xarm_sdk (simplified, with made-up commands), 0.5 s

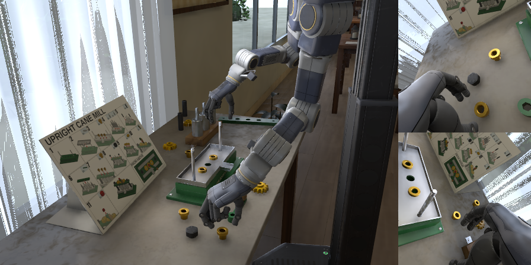R 379 -120 145, 0 0 -100, 88 47 1, 61, tips 15 9 124, 23 85 126, 6 85 125, -10 40 66, -21 39 59. L 320 420 61, 0 0 -100, -98 -18 0, 44, tips 15 -17 124, 24 -76 125, 7 -76 125, -10 -40 66, -21 -40 60. Base. Camera 241 1200 622, 15 -91 -37, -99 -15 -3
right.set_servo_cartesian([378.5, -120.1, 145.3, 179.7, -0.1, 117.8])
right.set_gripper_position(541)
right.move_thumb(15.1, 8.8, 124.5)
right.move_index(23.4, 84.9, 125.5)
right.move_middle(5.9, 84.8, 125.2)
right.move_ring(-9.8, 40.2, 65.5)
right.move_little(-21.0, 38.8, 59.3)
left.set_servo_cartesian([319.8, 420.0, 60.7, -180.0, -0.1, -79.9])
left.set_gripper_position(391)
left.move_thumb(14.7, -17.1, 124.2)
left.move_index(23.8, -76.2, 125.5)
left.move_middle(6.5, -76.3, 125.4)
left.move_ring(-9.7, -40.3, 66.0)
left.move_little(-21.0, -39.5, 59.6)
base.move(0.0, 0.0, 0.0)

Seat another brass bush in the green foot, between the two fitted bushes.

right.set_servo_cartesian([377.2, -144.7, 133.2, 179.7, -0.2, 114.8])
right.set_gripper_position(543)
right.move_thumb(15.1, 8.3, 124.4)
right.move_index(23.4, 85.1, 125.5)
right.move_middle(5.8, 85.0, 125.2)
right.move_ring(-9.9, 40.1, 65.6)
right.move_little(-20.7, 38.8, 59.3)
left.set_servo_cartesian([320.0, 420.2, 60.7, -180.0, -0.1, -79.9])
left.move_thumb(14.6, -17.3, 123.9)
left.move_index(23.8, -76.6, 125.4)
left.move_middle(6.5, -76.8, 125.4)
left.move_ring(-9.8, -40.4, 65.8)
left.move_little(-21.6, -39.5, 58.9)
base.move(-0.1, 0.1, 0.0)
